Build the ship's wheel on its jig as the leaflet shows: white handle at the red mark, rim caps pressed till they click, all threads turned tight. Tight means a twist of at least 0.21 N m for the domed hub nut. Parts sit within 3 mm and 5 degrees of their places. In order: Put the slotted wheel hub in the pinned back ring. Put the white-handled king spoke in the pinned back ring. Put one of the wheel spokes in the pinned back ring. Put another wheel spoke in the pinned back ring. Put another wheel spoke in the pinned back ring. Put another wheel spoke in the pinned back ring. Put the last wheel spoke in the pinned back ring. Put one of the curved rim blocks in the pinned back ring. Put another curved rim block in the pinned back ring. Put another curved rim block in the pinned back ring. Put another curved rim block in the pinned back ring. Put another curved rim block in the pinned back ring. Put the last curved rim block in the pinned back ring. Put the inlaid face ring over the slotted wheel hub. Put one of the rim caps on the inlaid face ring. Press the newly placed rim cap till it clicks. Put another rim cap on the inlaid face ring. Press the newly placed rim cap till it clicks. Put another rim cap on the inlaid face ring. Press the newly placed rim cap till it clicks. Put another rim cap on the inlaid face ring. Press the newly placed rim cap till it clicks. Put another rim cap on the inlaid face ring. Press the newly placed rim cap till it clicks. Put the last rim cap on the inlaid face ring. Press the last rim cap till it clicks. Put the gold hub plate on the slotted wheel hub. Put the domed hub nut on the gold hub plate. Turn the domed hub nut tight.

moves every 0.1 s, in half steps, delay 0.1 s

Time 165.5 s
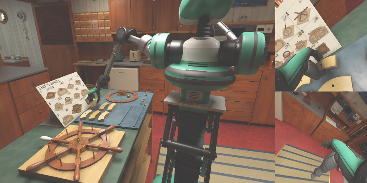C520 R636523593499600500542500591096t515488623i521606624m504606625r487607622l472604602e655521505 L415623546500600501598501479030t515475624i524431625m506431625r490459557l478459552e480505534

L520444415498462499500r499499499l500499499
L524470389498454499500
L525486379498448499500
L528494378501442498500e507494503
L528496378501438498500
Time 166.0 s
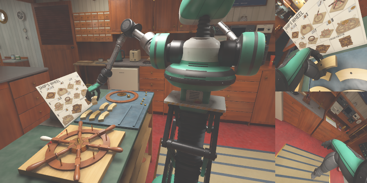C520 R636523593499600500542500591096t515488623i521606624m504606625r487607622l472604602e655521505 L421612521499600501598500518030t515475624i524431625m506431625r490458556l478458551e488494535

L528496378498436499500
L527496380498434499500
L527496382498432499500
L528496384498432499500
L525494385498432499500
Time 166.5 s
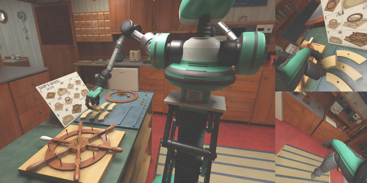C520 R636523593499600500542500591096t515488623i521606624m504606625r487607622l472604602e655521505 L428611489500600501571499571030t515475624i524431625m506431625r490458556l478458551e486496535

L524494387500432500500
L524494387500432500500e467530485
L525494385498432499500
L526494383498432499500
L528494382498432499500
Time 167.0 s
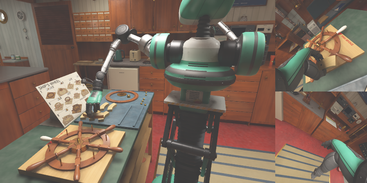C520 R636523593499600500542500591096t515488623i521606624m504606625r487607622l472604602e655521505 L435610458500600501515499599030t515475624i524431625m506431625r490458556l478458551e478503531

L529494380501434498500
L528494378500436500500
L528494378500440500500
L530492379498444499500
L528492382498450499500
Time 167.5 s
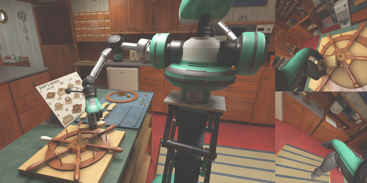C520 R636523593499600500542500591096t515488623i521606624m504606625r487607622l472604602e655521505 L442609426500600501457499590030t515475624i524431625m506431625r490458556l478458551e465518518

L526494388498456499500
L525498398500464500500
L524504411500472500500
L518516432499482502500
L511530459
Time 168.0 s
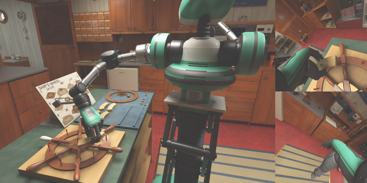C520 R636523593499600500542500591096t515488623i521606624m504606625r487607622l472604602e655521505 L449609399500600501428500570030t515475624i524431625m506431625r490458556l478458551e458538497

L505528482
L501514496
hold
hold
hold
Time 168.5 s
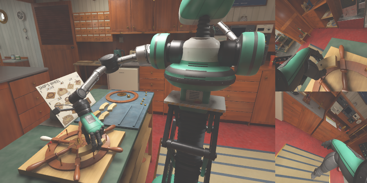C520 R636523593499600500542500591096t515488623i521606624m504606625r487607622l472604602e655521505 L450614396499600500428499569030t515475624i524431625m506431625r490458556l478458551e458543491

hold
L500500500
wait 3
L501502498501500498500
L501508498
L500512500
L500512500
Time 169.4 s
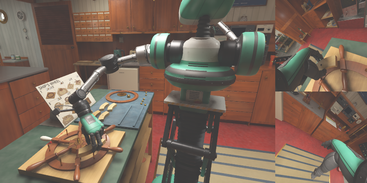C520 R636523593499600500542500591096t515488623i521606624m504606625r487607622l472604602e655521505 L450615396500600501428500569030t515475624i524431625m506431625r490458556l478458551e458543490

L500512500
L502512501
L503514499
L503516499
L503516499
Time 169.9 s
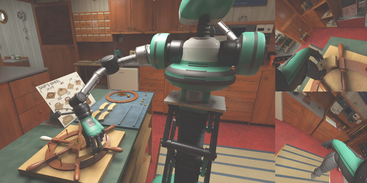C520 R636523593499600500542500591096t515488623i521606624m504606625r487607622l472604602e655521505 L450618395500600501428500569030t515475624i524431625m506431625r490458556l478458551e458545490

L503514499
L501514498
L501514498
L501510498
hold
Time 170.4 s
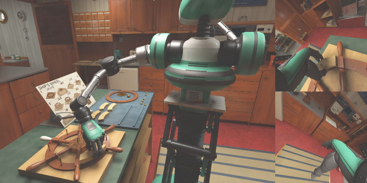C520 R636523593499600500542500591096t515488623i521606624m504606625r487607622l472604602e655521505 L450622395500600501428500569030t515476624i524431625m506431625r490458556l478458551e459546489

hold
hold
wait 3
L502506501t501482495m500507498r500499499
L500514500
L499516502
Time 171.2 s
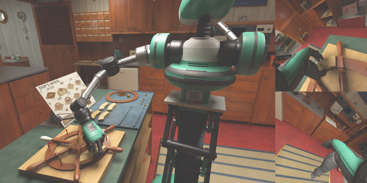C520 R636523593499600500542500591096t515488623i521606624m504606625r487607622l472604602e655521505 L450624395500600501428500569030t515476624i524431625m506431625r490458556l478458551e459547488

L499512502
L499508502
L500506500
hold
hold
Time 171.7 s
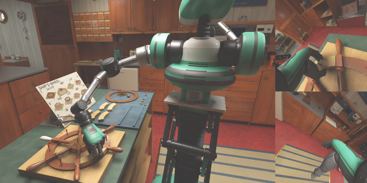C520 R636523593499600500542500591096t515488623i521606624m504606625r487607622l472604602e655521505 L450627396500600501428500569029t515475624i524431625m506431625r490457556l478458551e459548488

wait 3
Lt501491498i499504499m500504499
Lt500501500i500501500m500501500
Li500499500m500499500
Lt500501500i500498500m500498500
Lt500501500i500497500m500497500
Lt500502500i500497500m500497500
Lt500504500i500497500m500496500
Lr500501502l500501502
Li500498500r500501504l500501503
Lr500503505l501502506
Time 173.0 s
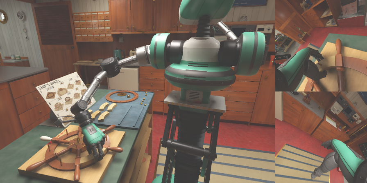C520 R636523593499600500542500591096t515488623i521606624m504606625r487607622l472604602e655521505 L450627396500600501428500569040t515481624i524426625m506425625r490457556l478458551e459548488

Lr500501506l500501504
Ll500500502
Lr500500504l500500502
Lr500500502
Lr500500502
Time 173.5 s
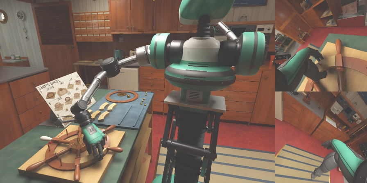C520 R636523593499600500542500591096t515488623i521606624m504606625r487607622l472604602e655521505 L450627396500600501428500569042t515482624i524425625m506425625r490460564l478460557e459548488

L500484500l501500501
L499456502r500500501
L497434514
L500422534500498500500l500501501
L499434564500494500500
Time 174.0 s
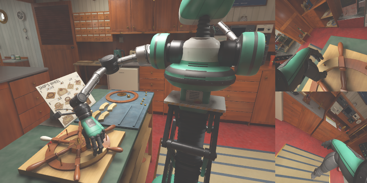C520 R636523593499600500542500591096t515488623i521606624m504606625r487607622l472604602e655521505 L449617398500600500427500569042t515482624i524425625m506425625r490460566l479460558e458544491

L497464595501492498500
L497492617501490498500
L497504623501488498500
L496506625500488500500
L497508623500486500500
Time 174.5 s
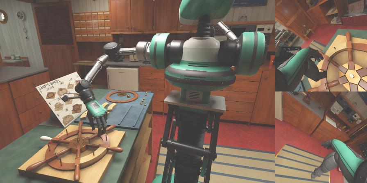C520 R636523593499600500542500591096t515488623i521606624m504606625r487607622l472604602e655521505 L449610425500600500422500563042t515482624i524425625m506425625r490460566l478461559e460528509

L497508623503486499500
L497508623503486499500
L497508623501484498500
L497506623500484500500
L497506623502484501500
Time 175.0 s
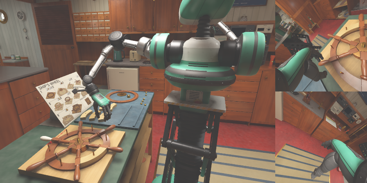C520 R636523593499600500542500591096t515488623i521606624m504606625r487607622l472604602e655521505 L449612457500600500414500552042t515482624i524425625m506425625r490460566l478461559e468512522

L498506621503484499500
L498506621501484498500
L497506623500486500500
L498508621502486501500
L498508621502486501500
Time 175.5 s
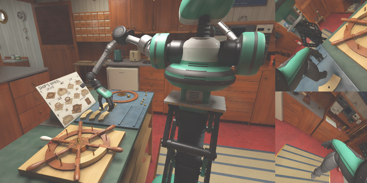C520 R636523593499600500542500591096t515488623i521606624m504606625r487607622l472604602e655521505 L448613490500600500408500540042t515482624i524425625m506425625r490460566l478461559e475505528

L496506621502486501500
L498506621503486499500
L497506619501488498500
L497508613500490500500
L498514600502490501500
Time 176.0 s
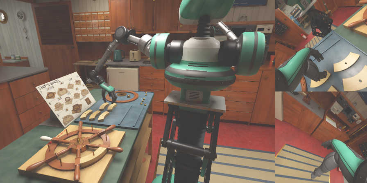C520 R636523593499600500542500591096t515488623i521606624m504606625r487607622l472604602e655521505 L447615523501600500404501529042t515482624i524425625m506425625r490460566l478461559e477505531

L498524583502492501500
L497534557
L499542530502498501500
L500534511502498501500
L499516502
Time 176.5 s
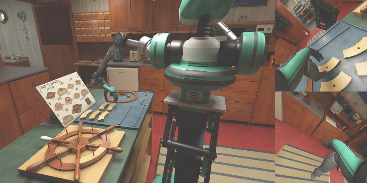C520 R636523593499600500542500591096t515488623i521606624m504606625r487607622l472604602e655521505 L447623539501600500403501524042t515482624i524425625m506425625r490460566l478461559e474512531

hold
hold
hold
hold
hold
L501508498
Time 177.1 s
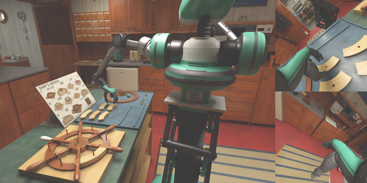C520 R636523593499600500542500591096t515488623i521606624m504606625r487607622l472604602e655521505 L447624539500600500403500524042t515482624i524425625m506425625r490460566l478461559e474514530

L503518499
L503528499
L500534500
L499532497
L498524499
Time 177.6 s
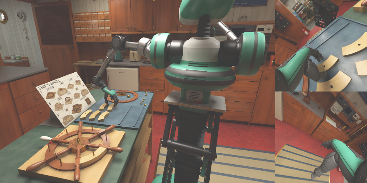C520 R636523593499600500542500591096t515488623i521606624m504606625r487607622l472604602e655521505 L448629539500600500403500524042t515482624i524425625m506425625r490460566l478461559e471518528

L500514500
L502508501
hold
L500502500
hold
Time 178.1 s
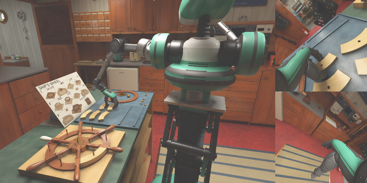C520 R636523593499600500542500591096t515488623i521606624m504606625r487607622l472604602e655521505 L448633539500600500403500524042t515482624i524425625m506425625r490460566l478461559e470521527

hold
Lt500498500i500502500m500503500
Lt500495500i500504500m500505500
Lm500505500
Lt500496500i500504500m500505500
